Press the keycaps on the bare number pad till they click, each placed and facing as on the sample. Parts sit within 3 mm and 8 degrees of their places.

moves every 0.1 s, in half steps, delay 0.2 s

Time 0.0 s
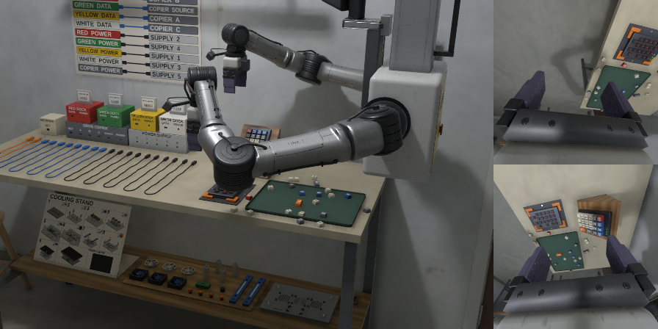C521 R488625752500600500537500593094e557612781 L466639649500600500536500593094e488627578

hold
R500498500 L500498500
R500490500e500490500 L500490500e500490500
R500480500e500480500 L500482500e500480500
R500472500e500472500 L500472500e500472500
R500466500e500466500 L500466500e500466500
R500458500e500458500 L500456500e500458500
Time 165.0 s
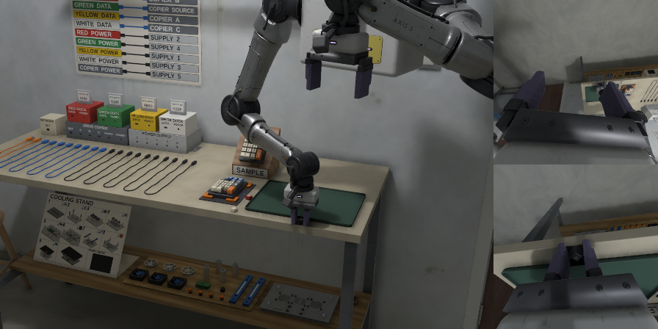C521 R537703654500600500405500532025e493633718 L537572529500600500422500563094e611560529

R484460518500494500500
R469454537500488500500
R446458562500480500500
R427470585500472500500
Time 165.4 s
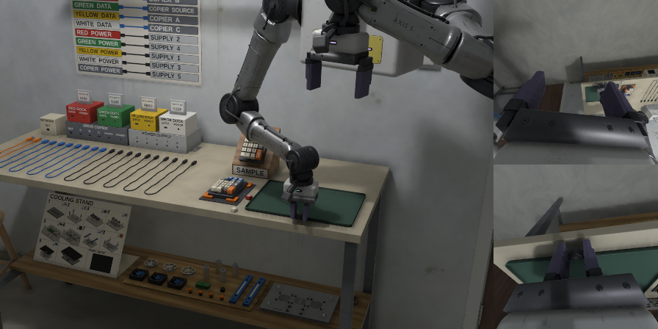C521 R536697656500600500405500531025e490631721 L537572529500600500422500563094e611560529

R417484599500468500500e413414567
R414494603500466500500e416404563
R412500604500466500500
R412502606500466500500
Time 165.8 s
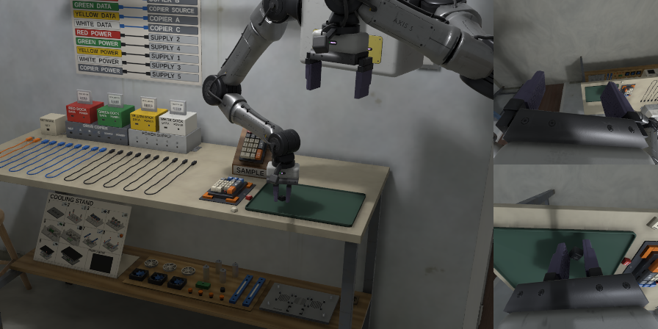C521 R522691672500600500401500512025e475618733 L537572529500600500422499563094e611560529

R414500603500466500500
R414500601500466500500
R415502599500468500500
R422504590500470500500
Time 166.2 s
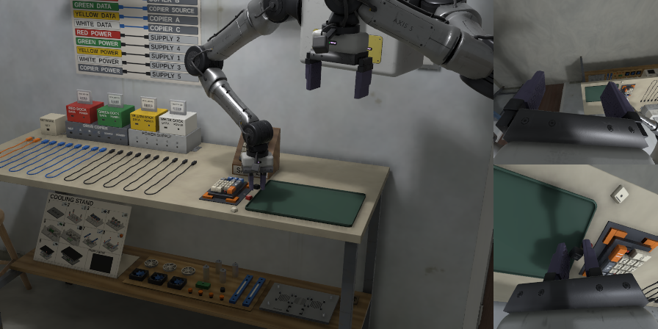C521 R504691695500600500401500487025e461596746 L537572529500600500422500563094e611560529

R438506574502476500500
R455508553502482500500
R474508532500490500500
R486508518500494500500
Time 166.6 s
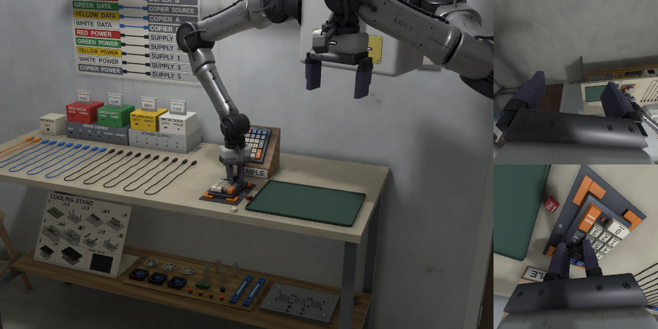C521 R487691714500600500406500465025e456579751 L537572529500600500422499563094e611560529

R493504509
hold
R500500500
hold
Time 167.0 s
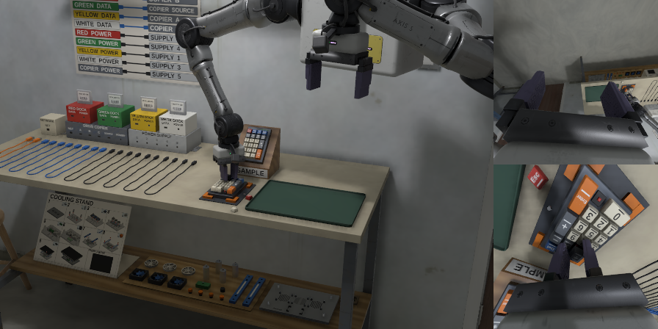C521 R483693719500600500408500460025e455577752 L537572529500600500422500563094e611560529

hold
hold
R500504500
R500508500
R500508500
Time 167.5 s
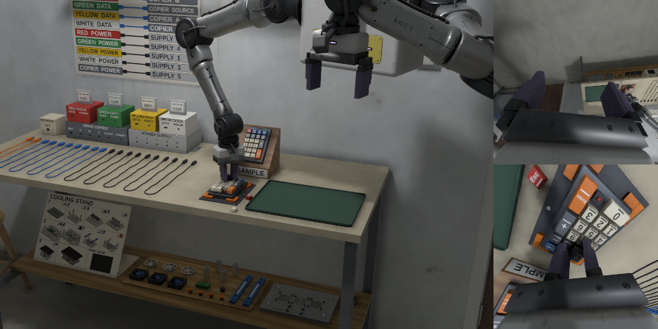C521 R483693719500600500408500460025e455577752 L537572529500600500422500563094e611560529

R500506500500500500505
hold
hold
hold
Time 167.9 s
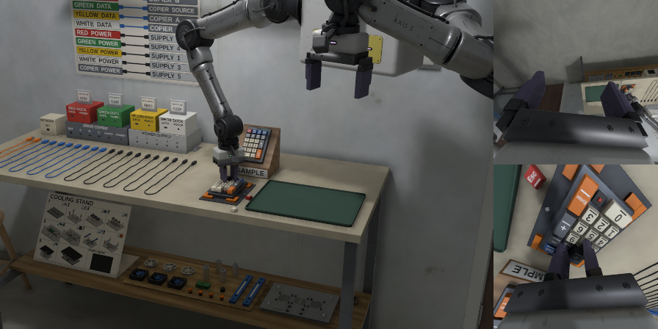C521 R483694719500600500408500460025e455578751 L537572529500600500422500563094e611560529

R498498498
R483490492
R470484486
R474494488
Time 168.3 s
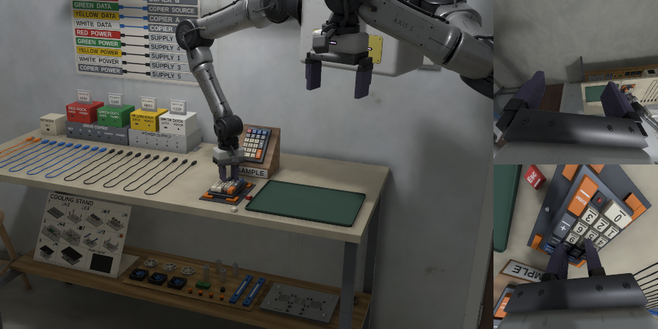C521 R483694719500600500408500460030e455578751 L537572529500600500422500563094e611560529

R489508495
R502516500
R502516500
hold
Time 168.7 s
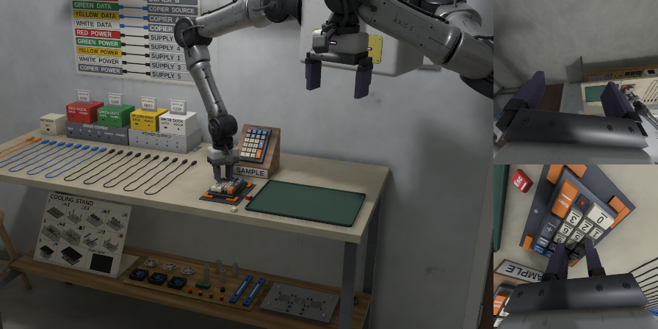C521 R479694717500600500408500460030e454577751 L537572529500600500422500563094e611560529

hold
hold
R500494500500500500493
R499482496
R503478481498494500500
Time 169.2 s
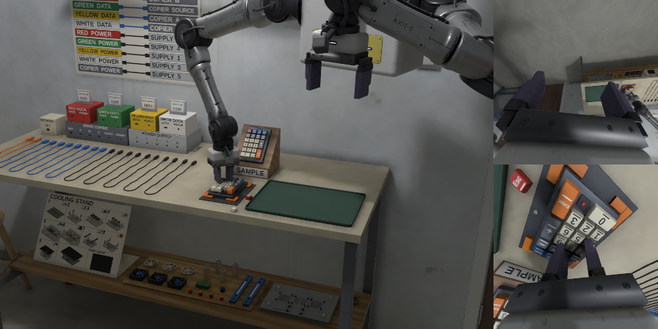C521 R479694717500600500408500460030e454578751 L537572529500600500422500563094e611560529

R511482462496490499500
R519488433493484497500
R526492411491476495500
R529496397489472494500
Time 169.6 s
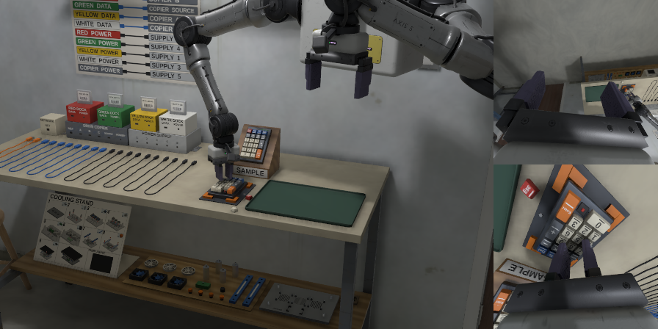C521 R480691713501600499410500457023e454576750 L537572529500600500422500563094e611560529

R531500394489472492500e494548456
R529506397491474491500
R526512403491476493500
R523520424493480495500
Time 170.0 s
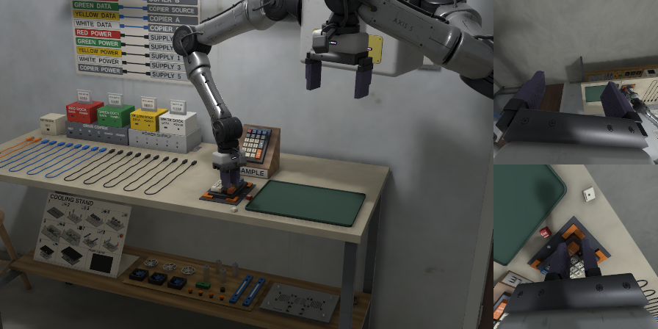C521 R486690692506599492420500440023e453585744 L537572529500600500422500563094e611560529

R516524445495486495500
R509524466497490496500
R505522481498494498500
hold
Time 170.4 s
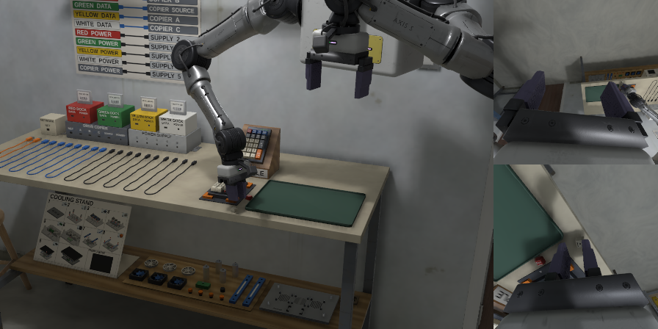C521 R491693675512599488429500429023e453595734 L537572529500600500422500563094e611560529

hold
R498500502
hold
hold
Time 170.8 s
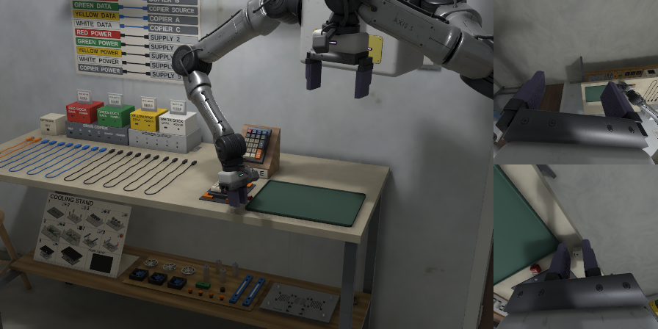C521 R491696673513598488431500427023e454598732 L537572529500600500422500563094e611560528

hold
R500512502500500500504
R498524502
R500526502
R500522500
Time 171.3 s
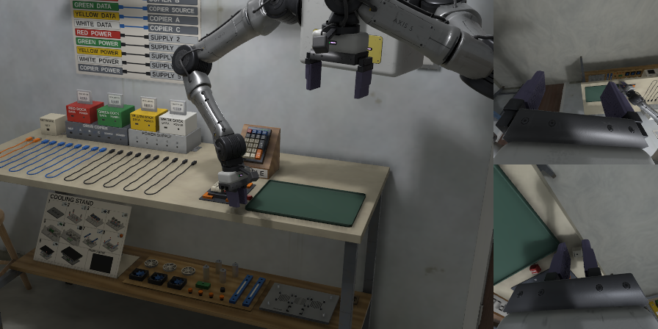C521 R491697673513598488431500427023e454598732 L537572529500600500422500563094e611560529

R500514500
R500506500500500500487
hold
hold
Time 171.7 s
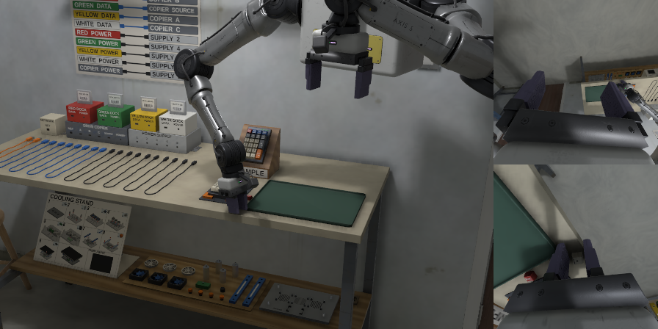C521 R491702673513598488431500427027e455601730 L537572529500600500422500563094e611560529

hold
R500496500
R500486500
R498472500500504500500
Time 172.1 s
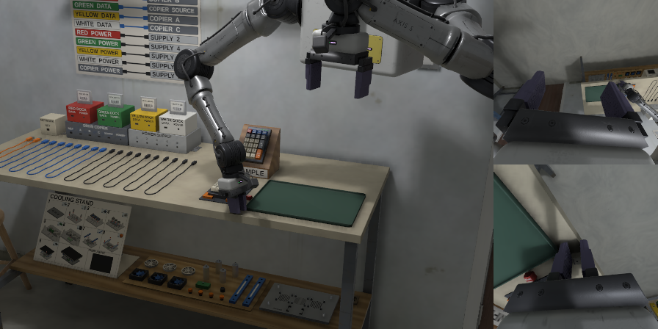C521 R491702673513598488431500427018e455601730 L537572529500600500422500563094e611560529

R495460505500516500500
R494454511500534500500
R489460520500556500500
R486470526500576500500
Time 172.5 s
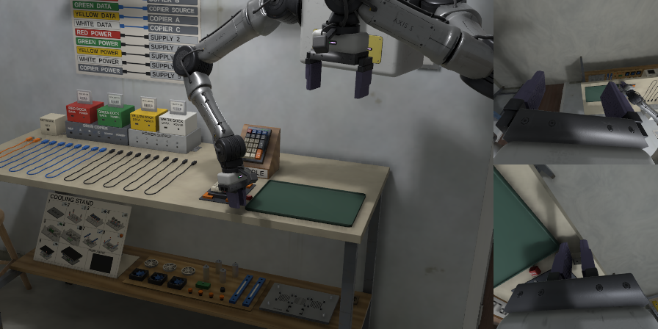C521 R491697673513598487428500431018e454597733 L537572529500600500422500563094e611560529

R482482531500588500500
R481494533500594500500
R481500533500596500500e519492532
R481502533500596502500
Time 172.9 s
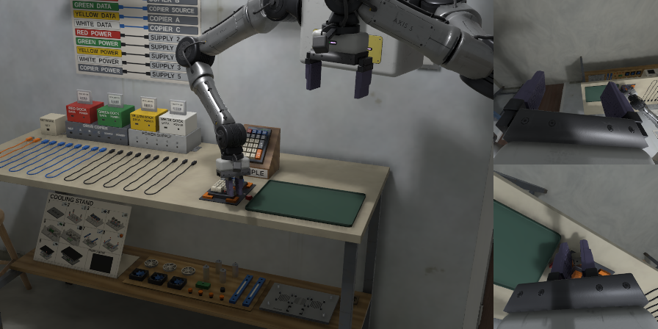C521 R488690679505598483403500476018e456592743 L537572529500600500422499563094e611560529

R481500533500594502500
R483500535500596500500
R481500535500596500500
R481502535500596500500
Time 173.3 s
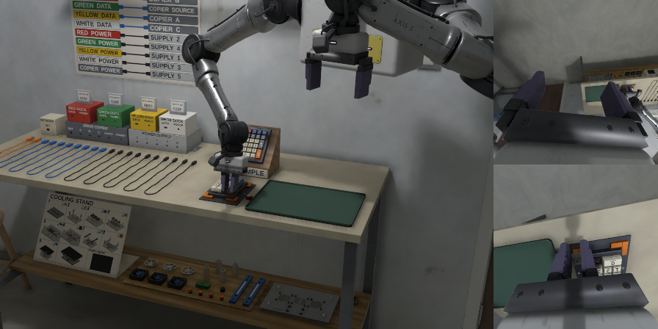C521 R484690686492598484411500545018e461591749 L537572529500600500422500563094e611560529

R481500537500596500500
R483500537500594500500e514498516
R485502535500590500500e512498514
R486504530500584500500e514502512
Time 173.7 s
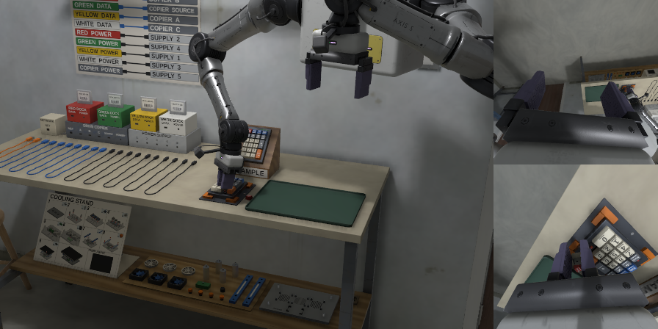C521 R480690694484598493463500593018e466591755 L537572529500600500422500563094e611560529

R490506526500566502500
R493508519500548502500
R496510513500530500500
R497508507500518500500
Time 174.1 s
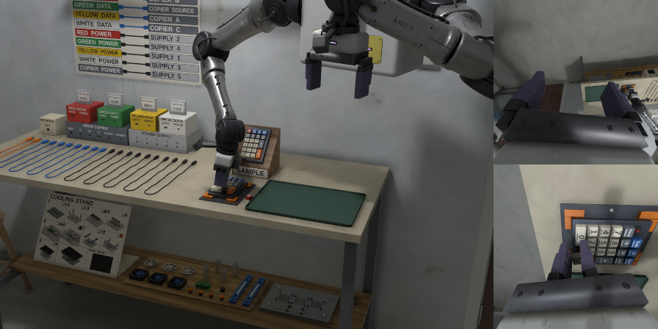C521 R477690700482598504522500598018e468591758 L537572529500600500422500563094e611560529

hold
hold
hold
hold
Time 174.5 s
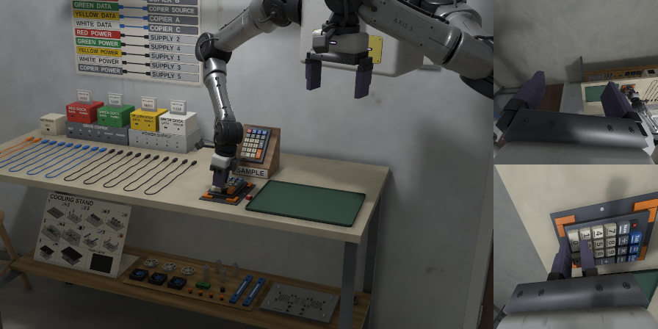C521 R476692702483598507537500593018e470592758 L537572529500600500422500563094e611560529

hold
R502502500
R504504497
R504506497
R502506500
hold
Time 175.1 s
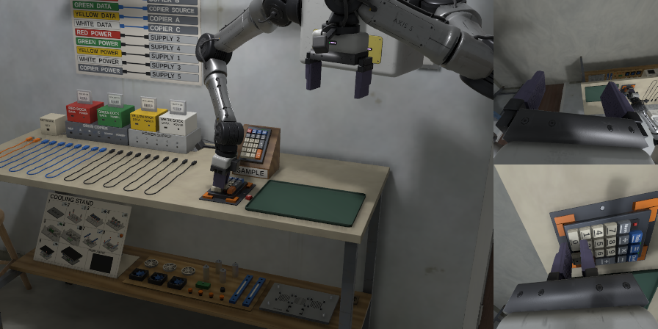C521 R476693702483598507537500593018e471592758 L537572529500600500422500563094e611560529

R500504500500500498514
R500502500500500498504
hold
hold
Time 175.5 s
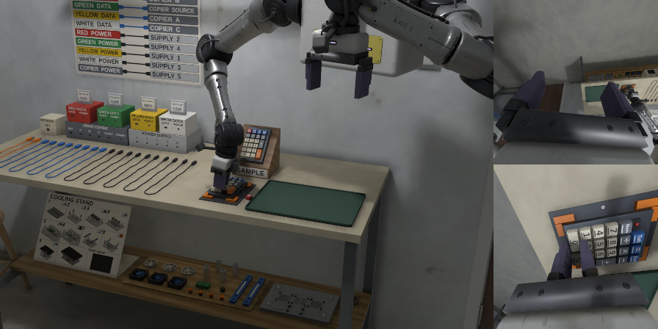C521 R476693702484598506537500593018e471593758 L537572529500600500422500563094e611560529

hold
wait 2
R500496500
R502492498500500498500
R507492481493500483500
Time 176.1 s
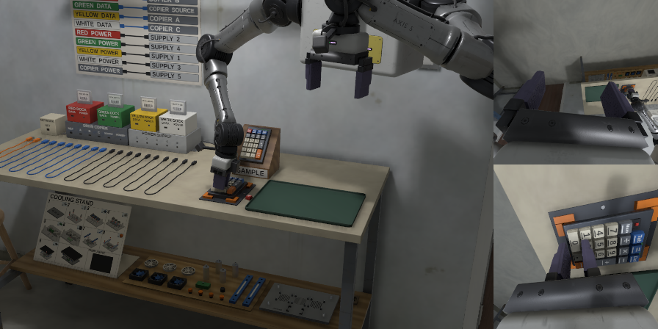C521 R476693702484598506537500593022e471593758 L537572529500600500422500563094e611560529

R511496466487500467500
R506504473490500475500
R503512490
R504516497
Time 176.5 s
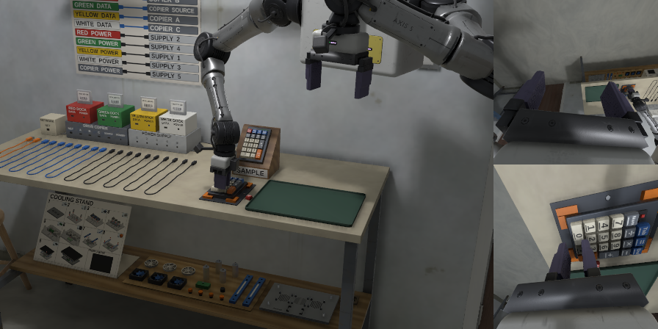C521 R478692698496600502537500593022e468591757 L537572529500600500422500563094e611560529

R502514500
R498510500
hold
R498508500498500500500
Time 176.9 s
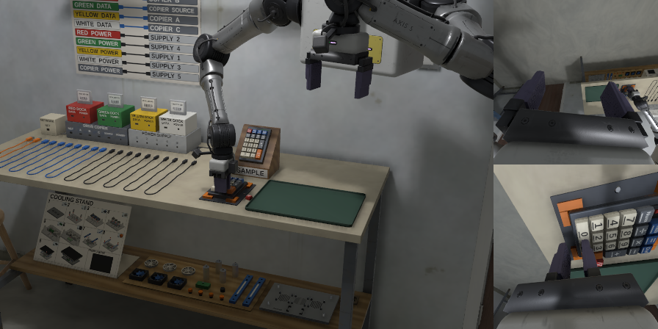C521 R478694697500600501537500593022e469593756 L537572529500600500422500563094e611560529

hold
hold
R498494500500500500505
R500482502500502502500
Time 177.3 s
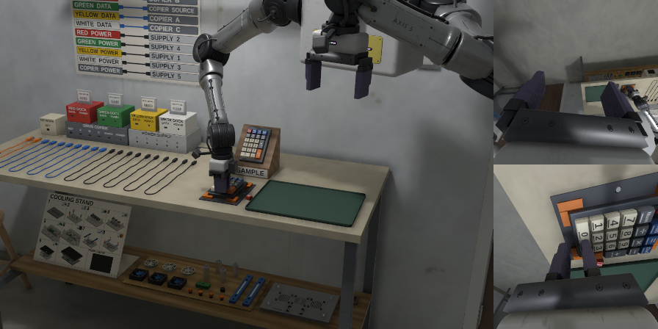C521 R478694697500600500537500593022e468593756 L537572529500600500422500563094e611560529

R513478504501506506500
R531482508503514508500
R559490514506522511500
R571496518509528517500e551532519
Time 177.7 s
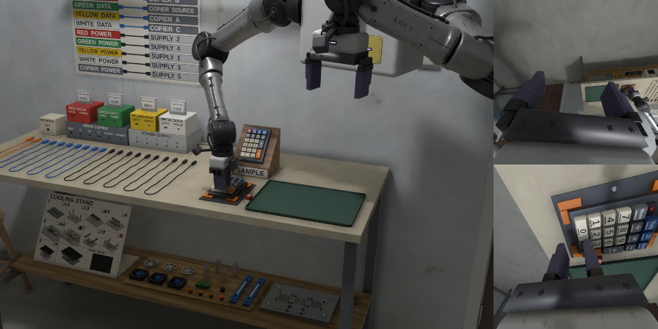C521 R479691697499600501539500592027e468591757 L537572529500600500422500563094e611560529

R569508518509528517500
R554520512508524513500
R534530509505516507500
R517532506503508504500
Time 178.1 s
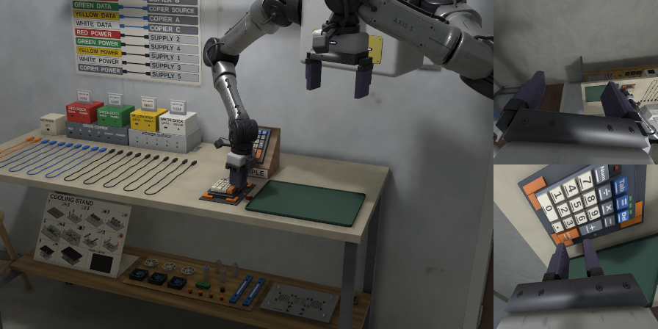C521 R492691701489599507555500584027e478597761 L537572529500600500422500563094e611560529

R507520503502502502500
hold
hold
hold
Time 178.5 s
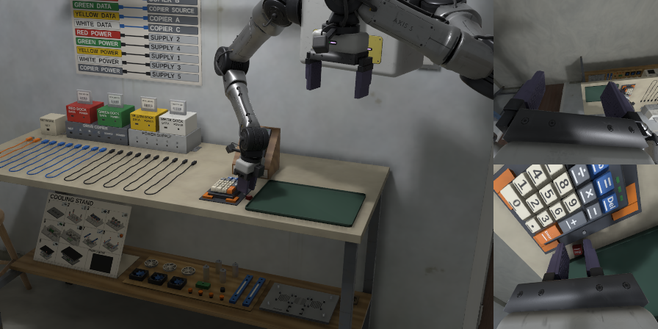C521 R497696702486598511561500579027e485603761 L537572529500600500422500563094e611560529

hold
R500512498
R502524498
R504528499
R502522500
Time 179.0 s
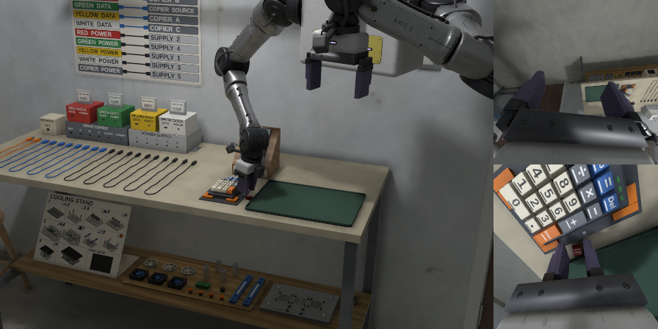C521 R497697702486598511561500579027e486604760 L537572529500600500422500563094e611560529

R498512500
R498504498500500500487
R500502500
hold
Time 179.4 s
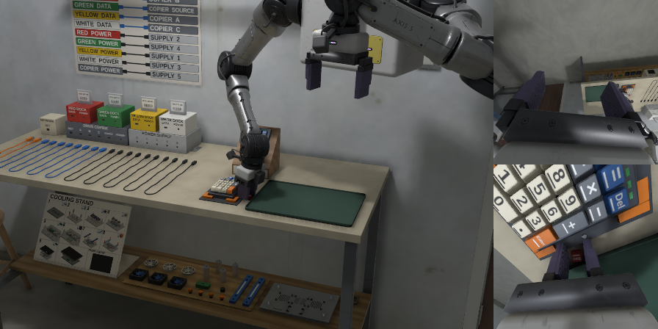C521 R498702702486598511561500579027e488606759 L537572529500600500422500563094e611560529

hold
hold
hold
R500498500
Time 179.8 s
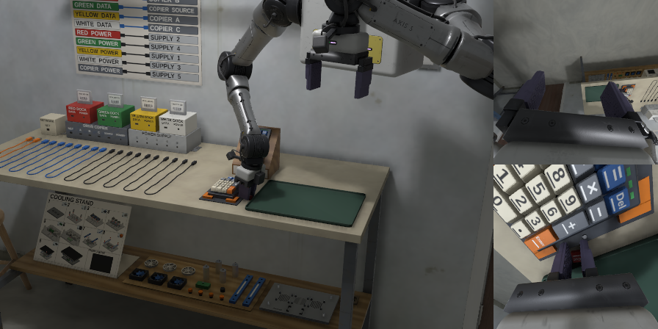C521 R498702702486598511561500579018e488606759 L537572529500600500422500563094e611560529

R500486500
R498472500500496500500
R493460505500484500500e469468509
R488454514500470500500e455454509
R479458521500450500500e445444508
